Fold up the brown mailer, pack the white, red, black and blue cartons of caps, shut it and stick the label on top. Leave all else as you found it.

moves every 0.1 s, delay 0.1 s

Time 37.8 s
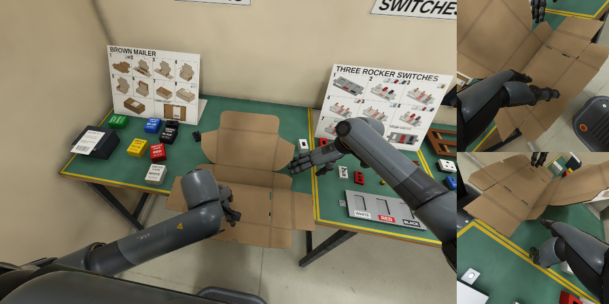C552 R587659353525597495405526520075t521557616i534645594m506653602r478644597e607590267 L497651312487595472461469413086t545490625i530390622m506385623r481382617e414613262 E510552

Lt477523497m500508502r501511504
Lt489510497
hold
hold
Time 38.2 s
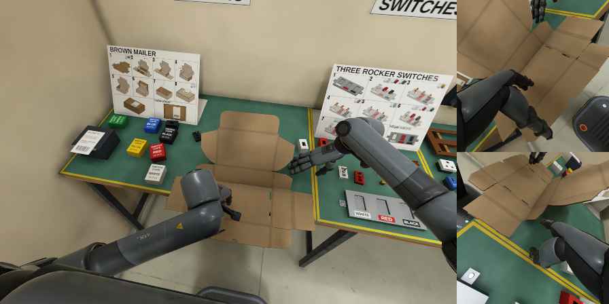C552 R587659353525597495405526520075t521557616i534645594m506653602r478644597e607590267 L496651312487595472461469413096t520512622i529394624m506393625r482392621e414613262 E510552

L506503512493500504500t498498501i500502501m500503500r500503500
L512505524487501507500t499496501m500502500
L517504529484501508500t500499501m500502500
L517505529484501509500t500499500m500501500r500501500
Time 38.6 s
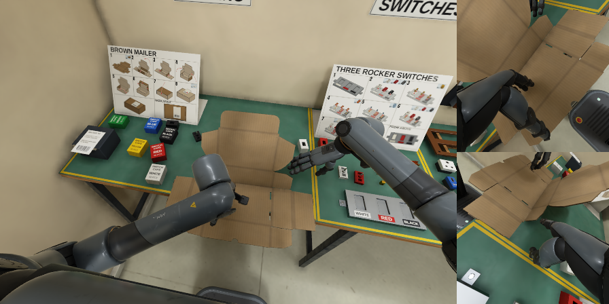C551 R588659353525597495405526520075t521557616i534645594m506653602r478644597e607590268 L500653318481590461463456418096t517510623i529396624m506395625r482396621e421614270 E510552

R500501499499501500500 L515505526486501509500t500501500
R499501498498502500500 L513506522487501507500t500499500
R498503498496505500500 L509508517490500505500
R497507498493508500500 L505511511494500504500
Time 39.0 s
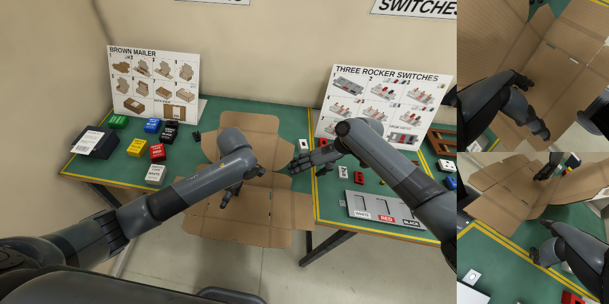C551 R587659352525597492406526521075t521557616i534645594m506653602r478644597e606590268 L505655328469576443469435430096t517510622i529396624m506395625r482396621e437613286 E510552

R495508495491509500500 L502514505
R494506491491508501500 L500515500500500500500
R493499483493504501500 L498509498
R491493476496498501500 L497507496
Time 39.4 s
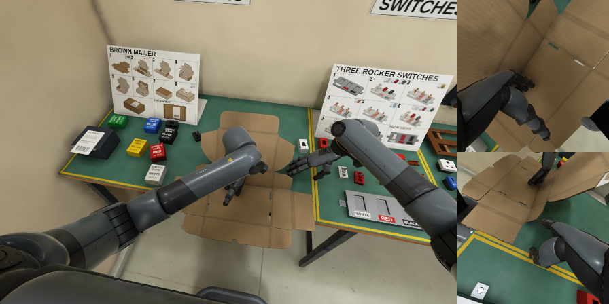C551 R585662348522595476408528529075t521557616i534645594m506653602r478644597e604591269 L507659330468574441470433432095t517510623i528400625m506397625r482396621e442611289 E510552

R488490471498494502500 Li500496499
R485489468499492502500i500503495 Li500495499
R481491468500492501500
R477495471500494501500 Li501494498m500498500
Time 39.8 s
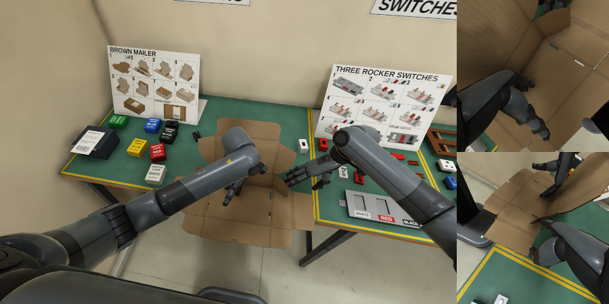C551 R579658336523595477406527520075t521557616i534645594m506653602r478644597e609592261 L507660330468575442470434431095t517510622i528400625m506397625r482396621e441611289 E510552

R473499479499496501500e504502490 Li501493498
R472502489 Lm500498500
R473504499 Li501493498
R476506506m500502498 Li501492497m500498500
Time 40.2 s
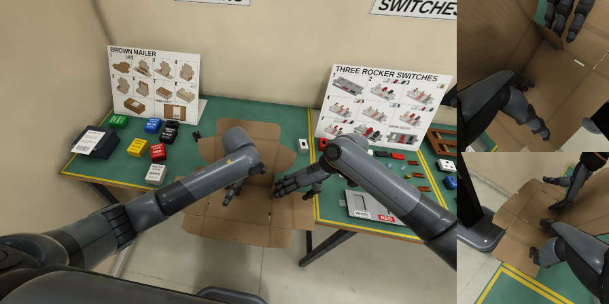C551 R568658329523595478405527516075t521557616i534645593m506652602r478644597e611593256 L507659330468575442470434431096t517510622i529399625m506396625r482396621e441612289 E510552

R481506509i500502498
R487505508r500502497
R499502500502500501500i500499500m500499501r500503496 Li501490496
R513499491504500501500i500497503r500504495
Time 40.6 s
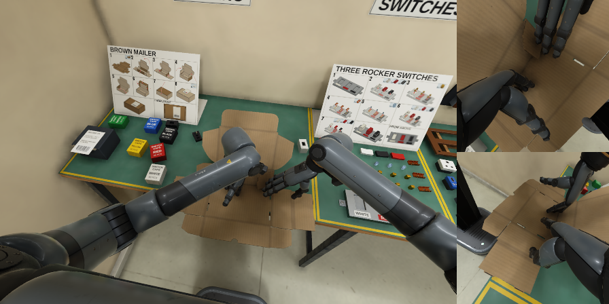C551 R562660331522595479405526516077t521557616i534646592m506654601r478644597e608595259 L507659330468575442470434431095t517510622i528400625m506397624r482396621e441612288 E510552

R528498480507500501500i500497504 Li501489496
R538497472509500501500i500498503r500501500 Lm500497500
R542496468509500501500r500498503 Li501488495
R540495470508500501500
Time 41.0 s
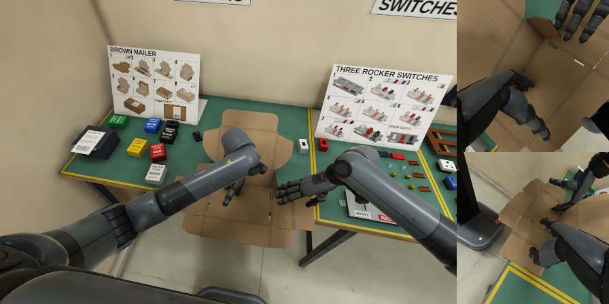C551 R576658320521597491404522519075t521557616i533643596m506653602r478647594e618591241 L506659330468575442470434431096t517510622i529398625m506396624r482396621e441612289 E510552

R524497482505500501500 Li501488495
R508500495r500499501
hold
L499507499497500501500i501487495
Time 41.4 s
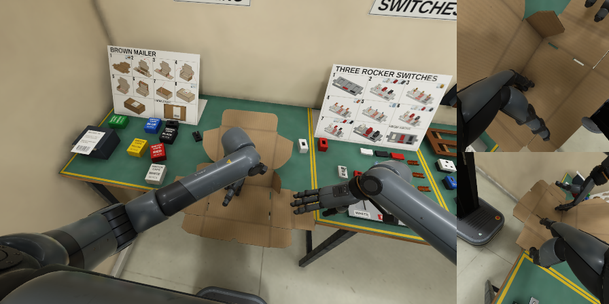C551 R582657315520598496404520520075t521557616i533643596m506653602r478645597e621587233 L506659330468575442470434431096t517510622i529398625m506396624r482396621e441612289 E510552

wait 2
Li501486494
Lm500498500
R501501502
R502501502
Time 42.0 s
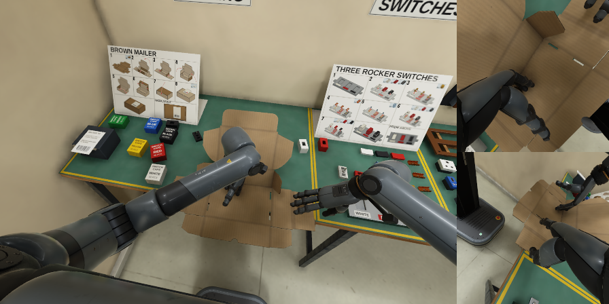C551 R582657315520598496404521520075t521557616i533643596m506653602r478644597e622587233 L507659330468575442470434431096t517510622i529398625m506396624r482396621e441612289 E510552

Li502485493
R501501502
hold
Li502484493
R501505490501500504500
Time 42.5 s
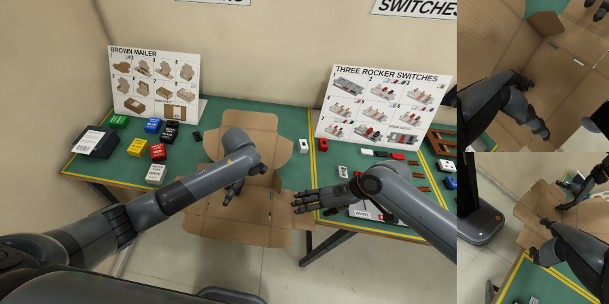C551 R583657315520598496404521520075t521557616i533643596m506653602r478644597e622587233 L507659330468575442470434431096t517510622i529398625m506396624r482396621e441612289 E510552

R504512468502500510500
R507517452503500515500 Lm500498501
R507520449503500517500 Li502483492
R504525453503500517500
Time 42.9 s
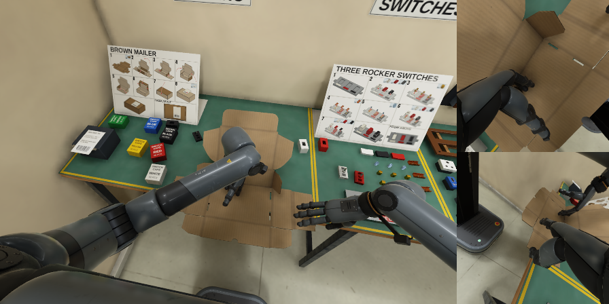C551 R584662303508600499402508520075t521557616i533643596m506653602r478644597e623583221 L507659330468575442470434431096t517510622i529398625m506396625r482396621e441612289 E510552

R500532459502500516500
R495539468502500515500 Li502484493m500498500
R489544477503500515500
R481544486503500515500 Lm500498499
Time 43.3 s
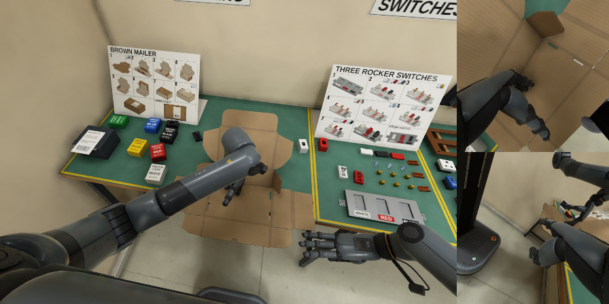C551 R582677284480598504404480520075t521557616i533643596m506653602r478644597e616589207 L507659330468575442470434431096t517510622i529397624m506396625r482396621e441612289 E510552

R473541495502500513500
R464532502501500509500
R455521506501500506500
R451511508501500504500
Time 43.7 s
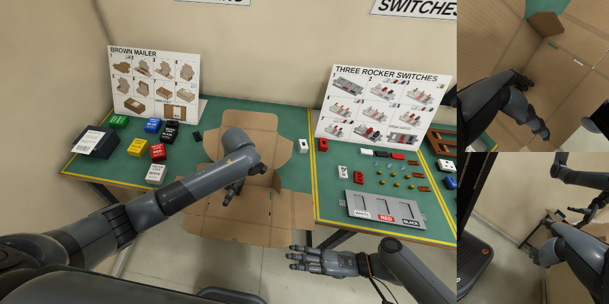C551 R570692281464593507409464519075t521557616i533643596m506653602r478644597e608600209 L507659330468575442470434431096t517510622i529397624m506395625r482396621e441612289 E510552

R450504508e488512504 Lm500499500
R452498507500502501500e491508501
R456493506500503501500
R459489504500504501500
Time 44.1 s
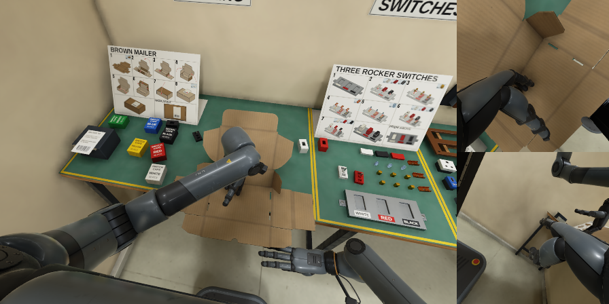C551 R547694285461592509411460520075t521557616i533643596m506653602r478644597e601606210 L507659330468575442470434431096t517510622i529397624m506395624r482396621e441612289 E510552

R461487503500505500500 Lm500500499
R463484504500505500500 Lm500501500
R467481505500505499500
R474478505499505498500r500500499
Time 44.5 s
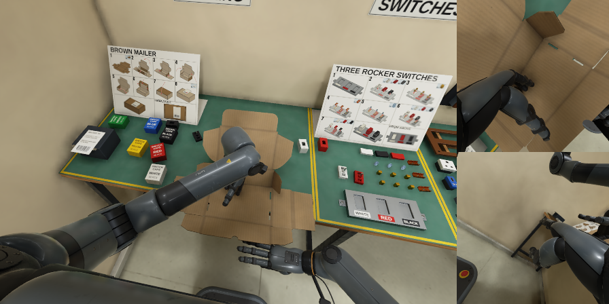C551 R532689286461591511412459525075t521557616i533643596m506653602r478644597e599607208 L507659330468575442470434431096t517510622i529396624m506395624r482396621e441612289 E510552

R481475506498505496500r500501498
R488473509498504494500r500503496 Li501486493
R495472511497503491500r499505494
R501473515496503489500
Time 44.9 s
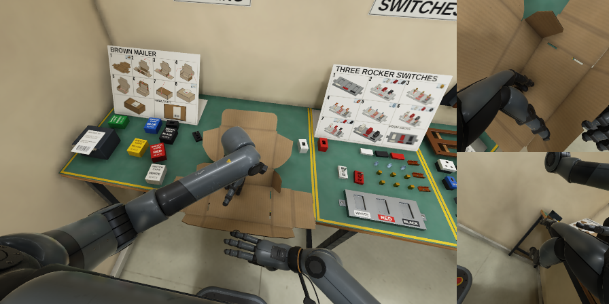C551 R523679288467594512412465532075t521557616i533643596m506653602r478643598e599607205 L507659331469575442470434431096t517510622i529395624m506396624r482396621e441612289 E510552

R504476519495503488500
R505479521495502488500r500504496 L498509498498500501500i501487494
R506483521496502488500r500503497 L497509497501500500500
R506487519497502491500 L497511495505501498500i501488494
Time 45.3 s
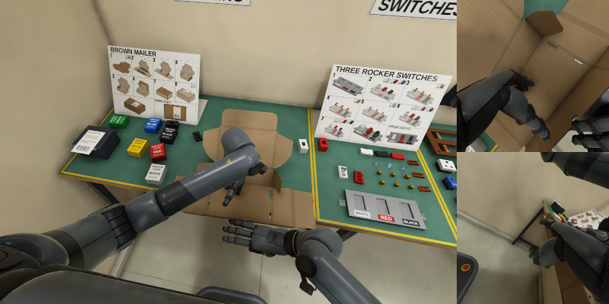C551 R524669293484599506409483537075t521557616i533643596m506653602r478644597e597609208 L507659330469576442469435431096t517510622i529395624m506396624r482396621e441612289 E510552

R505493513498501495500r500503496 L495513493509501497500
R504497508499501497500e496504505 L494515490512501495500i501491495
R504500504r500503495 L494516489514501494500i501492496
R508501501499500499500 L494516489515501494500i501493497
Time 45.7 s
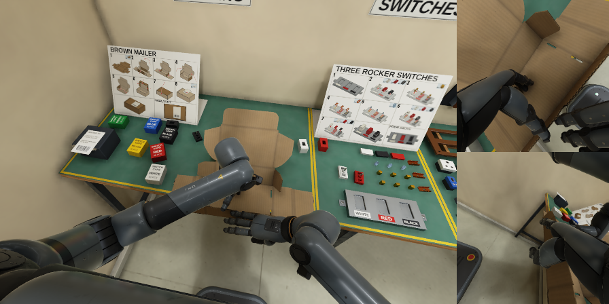C551 R526664298493600503408493538075t521557616i533643596m506653602r478644597e596611213 L506661329475586456464449422096t517514621i529392623m506396624r482396621e433614282 E510552

R514501498499498499500 L494516488515501494500t500494503i500496498
R522500497499498498500r500500501 L494516489511501495500t500491503i500499499
R528501494498497497500r500498503 Lt500490503i499506502m500499501
R530500493498496496500 L498510497499500500500t500493502i499508504
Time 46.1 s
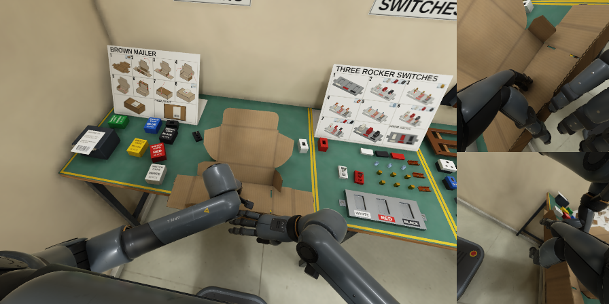C551 R531664297495600503407495537075t521557616i533643596m506653602r478647593e599609212 L505664326484596478459473413096t517513622i530387620m506395624r482396621e423615271 E510552

R531500494498495496500 L498509498
R532500493498495497500e516484495 Li500505502m500500502
R532499493498496496500 Lm500501502
R536498491498496495500
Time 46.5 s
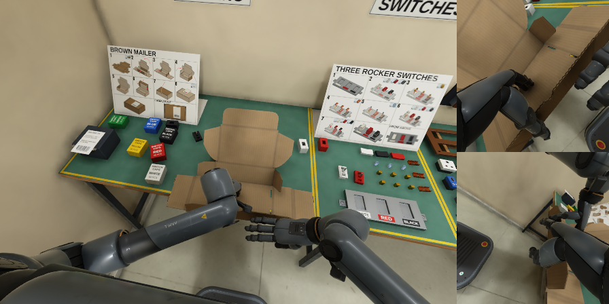C551 R546663293501600500404501529075t521557616i533643596m506653602r478644597e608600209 L504665325485597480459476412096t517510623i529396624m506396624r482396621e422615270 E510552

R541498490498496493500
R546498489498497492500 Lt499496501
R550497487497498491500
R540497490497498492500 Lt499497501
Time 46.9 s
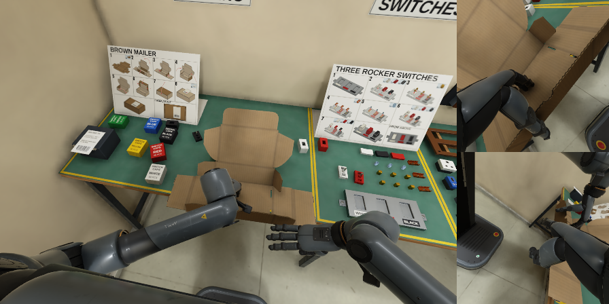C551 R562662288510599498404510525075t521557616i533643596m506653602r478644597e614592206 L504664326485597480459476412096t517509623i529397624m506396624r482396621e422615270 E510552

R519499496
Lm500501502
L498509498t500497501
hold
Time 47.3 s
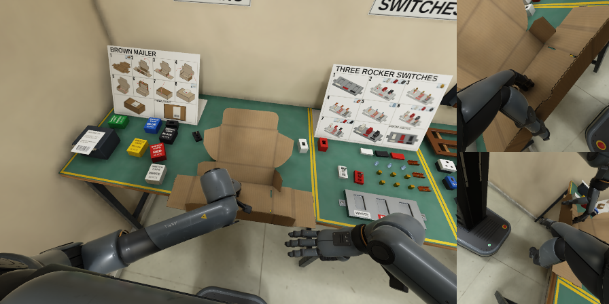C551 R573661285517599496404517523075t521557616i533643596m506653602r478644597e618585205 L504664326485597480459476412096t516510623i529397624m506396624r482396621e422615270 E510552

Lt501497501
R500500504500500499500
R502498517499499497500 Lt501497501m500501501
R503496531499497495500e499516529
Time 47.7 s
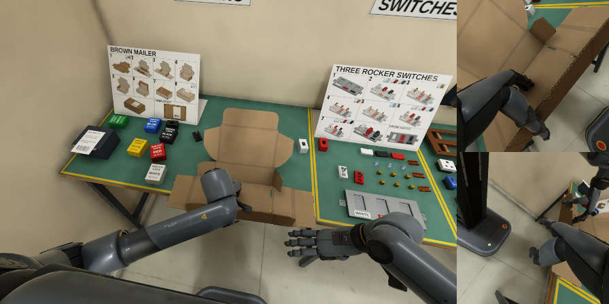C551 R573661288519598496404519522075t521557616i533643596m506653602r478644597e618586208 L504664326485597480459476412096t517509623i529397624m506395625r482396621e422615270 E510552

R502496538499497495500 Lt500498501
R500498539499498496500
R498499538499499497500 Lm500501501
R495500537r500500501 Lt500499500
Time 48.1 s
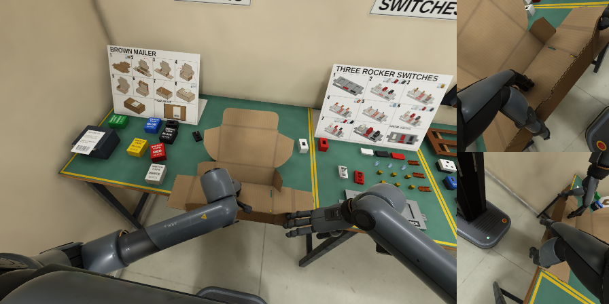C551 R574659301525597495405525518075t521557616i533643596m506653602r478643598e617592219 L504664326485597481459476412096t517509623i529397624m506395625r482396621e422615270 E510552

R490502536r500500501
R486504534r500502498
R482504527r500503496 Lt500501500m500505501
R480504518m500502497r500502497
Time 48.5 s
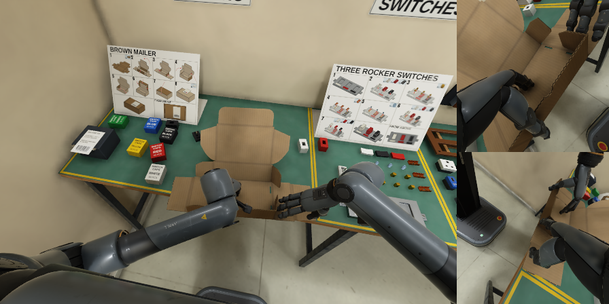C551 R570660315525597495405526518074t521557616i533643596m506651603r478644598e614597233 L504664326485597481460477412096t517509623i529397624m506394624r482396621e422615270 E510552

R479504508m500504495r500500499 Lm500505502
R477503500i501505494m500505494r500499501 Lt500498500m500505502
R481502495i501508491m500501499 Lt500496501m500505502
R490500492500500501500i501508490m500499502
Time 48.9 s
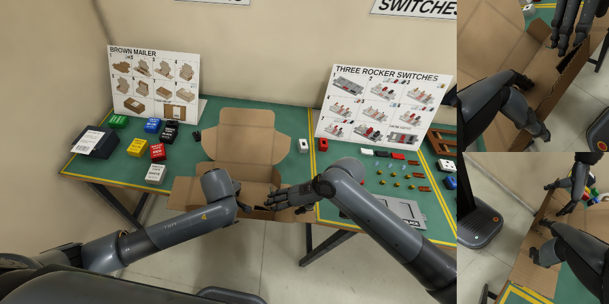C551 R561661318526597495405526519076t521557616i533643596m506655598r478644597e610601239 L504665326485597481459476412096t517511622i529397624m506395624r482396621e422615270 E510552

R504499490501501503500i501507491m500498503 Lm500506502
R518496488501503505500i501504494m500498502 Lt500496500
R532494483501504508500i500499500 Lt500495501
R539493480502504509500i499496505 Lt500494501
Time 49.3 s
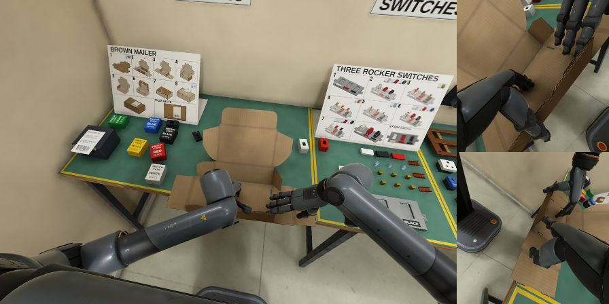C551 R564660314520598495405521523077t521557616i534648589m506653601r478644597e612600234 L504665325486597481459477412096t517511622i529397624m506396624r482396621e422615269 E510552

R527496486i499492510 Lt500493502m500505503
R511499496500500502500i499495507 Lt500493502
Ri500498503
Ri500501499 Lt501497501
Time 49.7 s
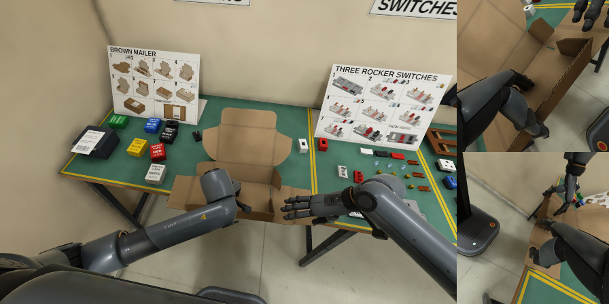C551 R573659309513599497405514526074t521557616i533641598m506653601r478644597e616595224 L504664326485597481459477412094t516507623i529397624m506396625r482396621e422615270 E510552

hold
Lt501498500
hold
hold
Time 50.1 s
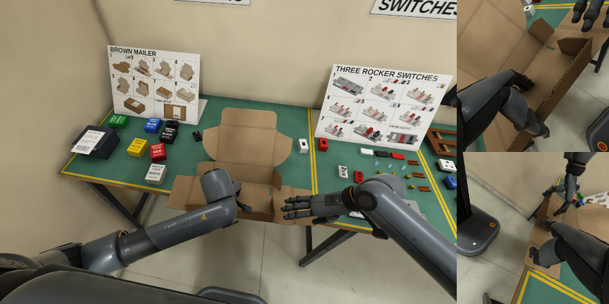C551 R573659309513599496404514526074t521557616i533642597m506653601r478644597e616595224 L504664326486597481459477412094t517507623i529397624m506396625r482396621e422615270 E510552

Lm500504501
hold
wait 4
Lt499499500
R504503493501500502500e499500489 L498507497
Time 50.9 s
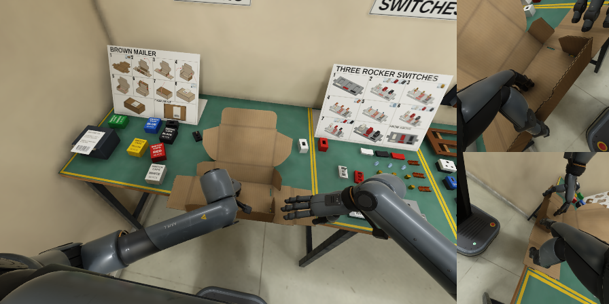C551 R573659309513599496404514526074t521557616i533642597m506653601r478644597e616595224 L504664326486597481459477412093t518506623i529397624m506396625r482396621e422615270 E510552

R512509478502501507500e500495470 L498505496m500503501
R518514466503503511500 L498503495496501502500
R520516462503503513500 L497503494t500499500
R517519464504503512500 L497502494497502501500
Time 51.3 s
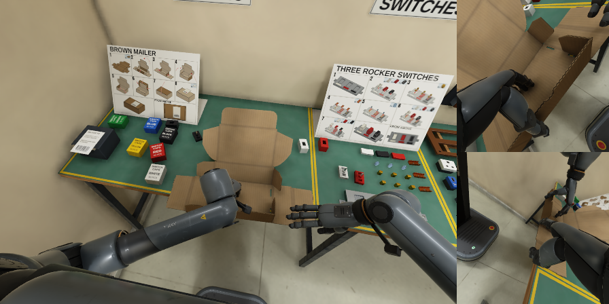C552 R577662300504600499404504528074t521557616i533643597m506653601r478644597e616592213 L504664325485597480459476412093t517506623i529397624m506395624r482396621e422615269 E510552

R511524469504504512500 L497503494497503501500
R505530474503505512500 L497503494m500504501
R500535481503504511500 L497504495497502500500
R497540487503503510500 L497506496
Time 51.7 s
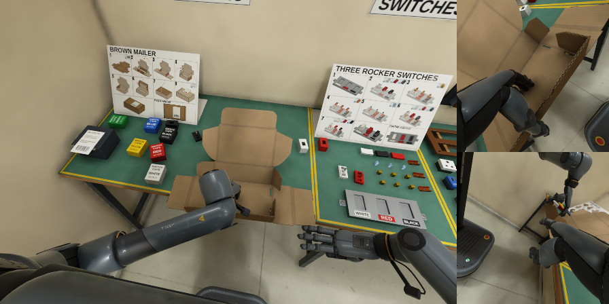C551 R582674286483598506408482534074t521557616i533643597m506653601r478644597e610593198 L503664323484597480456474414092t518505623i529397624m506396625r482396621e420614269 E510552

R496542495504503510500 L498508496498501501500
R497535500503502508500 L498509497
R498518502 L498509497t498499500
R499505501 Lt498499501
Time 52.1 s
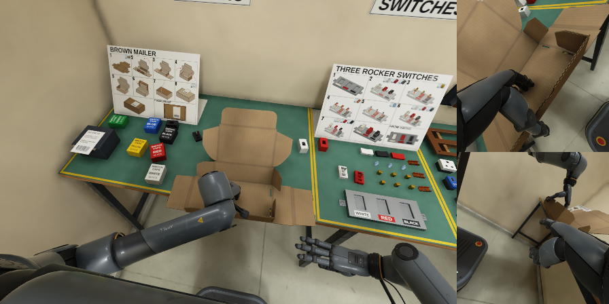C551 R580689284471595512412469536074t521557616i533643597m506653601r478644597e604601201 L503664323484597481455475414093t518506623i529397624m506396624r482396621e420614269 E510552

hold
Lm500503502
Lm500503502
Lt499497500
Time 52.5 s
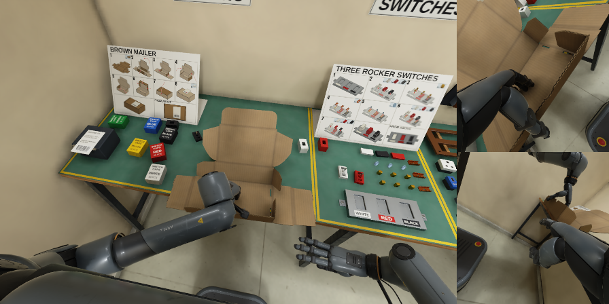C551 R580690284471595512412469536074t521557616i533643597m506653601r478644597e604601202 L503664323484597481455476414095t517508623i529397624m506396624r482396621e420614269 E510552

R501499501
hold
Lt500498500
Lt500499500m500502501
hold
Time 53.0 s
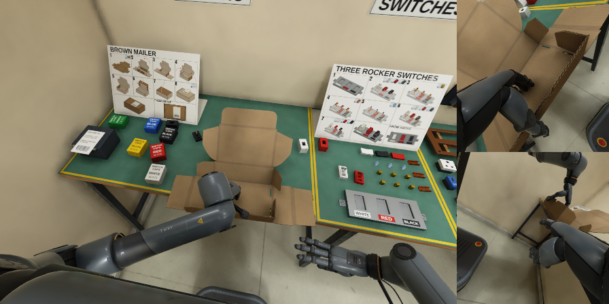C551 R580689284471595512412469536074t521557616i533643597m506653601r478644597e604601202 L503664323484597481455476414092t517505623i529397624m506397625r482396621e420614269 E510552

hold
hold
hold
Lm500501501
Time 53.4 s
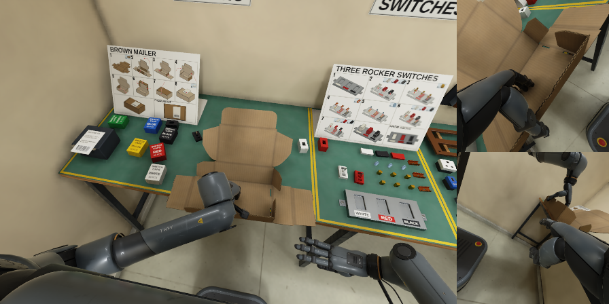C551 R580689284471595512412469536074t521557616i533643597m506653601r478644597e604601202 L503664323484597481455476414094t517507622i529397624m506397624r482396621e420614269 E510552

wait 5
Lm500501502
hold
R500500504 L498508498494500502500
R501501517 L499506501489500504500
R503499527 L501504504484500507500
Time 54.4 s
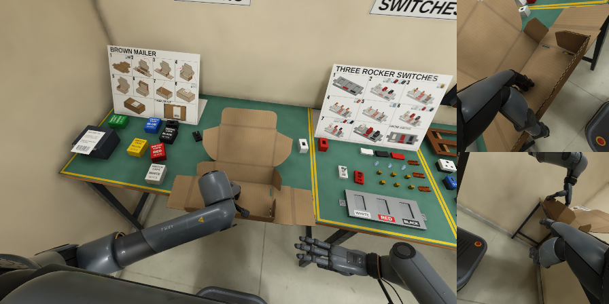C551 R580689285471595512412469536074t521557616i533643597m506653601r478644597e604601202 L503664323483596479456474414094t517507622i529397624m506396625r482396621e420614269 E510552

R503493526 L502503506482499509500e522498527
R502487520501500500500 L502503505481499509500
R500480514503500499500 L501503504481499509500i500499500m500497501
R499475514506500499500 L501503503481500509500m500496500
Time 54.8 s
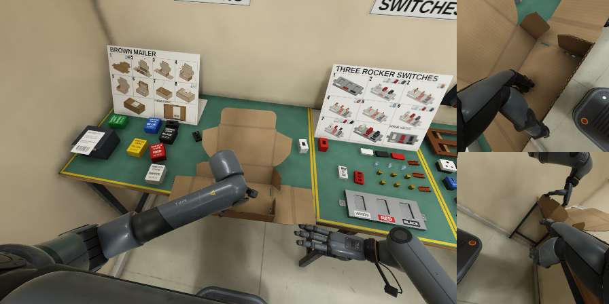C551 R581684295472595514412469535074t521557616i533643597m506653601r478643598e605602208 L505661326473587458461450422093t517507622i529397625m506399626r482396621e431614281 E510552

R498476519507499498500r500502498 L501503503482500509500i500499500
R500480526507499497500r500503497 L501503502483500508500i500499500m500497500
R501483531506497497500r500504495 L500505500t499501501m500497500
R500482531503495496500 L499506497494500503500t500504501m500497499
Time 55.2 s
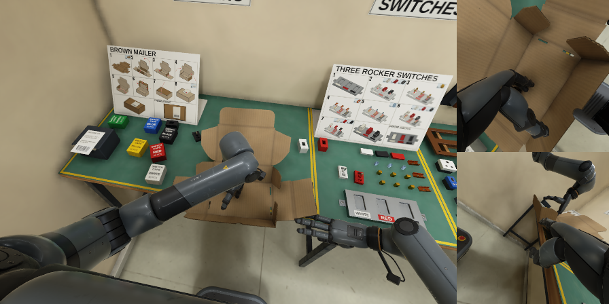C551 R581675304475594522409469529074t521557616i533643597m506652602r478645597e607602210 L506659328466576444467435432092t517506623i529398625m506398626r482396621e438612287 E510552

R497476529499495496500r500503496 Lt500504500m500496498
R493472526495494495500m500500501r500501497 Lm500496498
R488471525491493494500m500499502r500500499 Li500497499m500496499
R482472523489493494500m500501499r500498502
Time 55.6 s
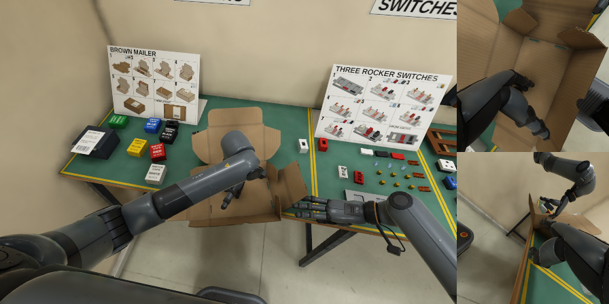C551 R580666314480597516405476522073t521557616i533643597m506651604r478646594e610600218 L506659328466575444467434432096t517510623i529398625m506396624r482396621e439612288 E510552

R474478521490495496500m500504495r500497505
R469485518493497497500
R466493514m500506493r500497504
R466499510m500505493r500500501 Lm500498500
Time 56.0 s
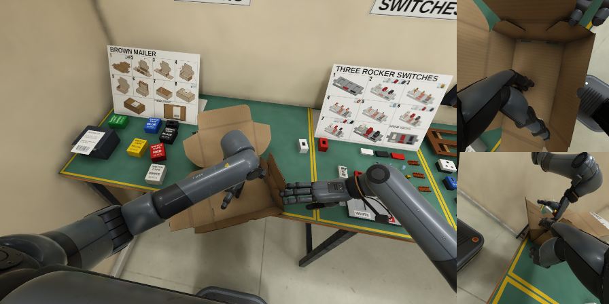C551 R567658322485599503402485516074t521557616i533643597m506652602r478642600e612600234 L506659328466576444467435432096t517510623i529396624m506395624r482396621e439612288 E510552

R469505507499501500500m500504494r500502497 Lm500499500
R472507506499501499500r499505494
R477508505499501498500m500505494r500503495 Li500497499
R483506503r500504495
